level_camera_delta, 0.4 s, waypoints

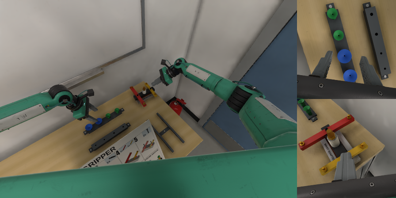R 34 660 579, -76 64 -10, -14 -1 99, 0. L -283 633 338, 33 94 8, 21 0 -98, 56. Base. Camera 743, 0 82 57, 100 0 0

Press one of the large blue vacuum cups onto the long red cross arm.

R500500500 L439524456503449492500 B500500500
